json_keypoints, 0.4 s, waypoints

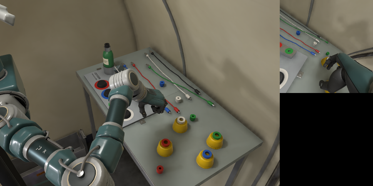R 518 -200 119, 2 1 -100, 100 -1 2, 41, tips 15 19 125, 24 75 126, 7 75 126, -10 40 66, -22 39 60. Base. Camera 202 -756 794, 32 67 -67, 90 -43 0
{"arm": {"points": [516.1, -200.6, 239.2, 487.7, -199.1, 118.7, 548.7, -200.0, 119.8], "thumb": [14.7, 18.7, 124.6], "index": [24.2, 74.9, 125.9], "middle": [6.6, 74.7, 125.8], "ring": [-9.8, 40.3, 66.0], "little": [-21.6, 38.7, 59.5]}, "base": [0.0, 0.0, 0.000]}

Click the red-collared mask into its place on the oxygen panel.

{"arm": {"points": [520.5, -303.3, 208.7, 491.7, -300.3, 88.3, 552.6, -304.7, 89.1], "thumb": [14.8, 18.3, 124.5], "index": [24.2, 74.2, 125.5], "middle": [6.6, 74.8, 125.7], "ring": [-9.9, 40.3, 65.7], "little": [-21.3, 38.6, 59.6]}, "base": [-0.1, -0.1, 0.000]}
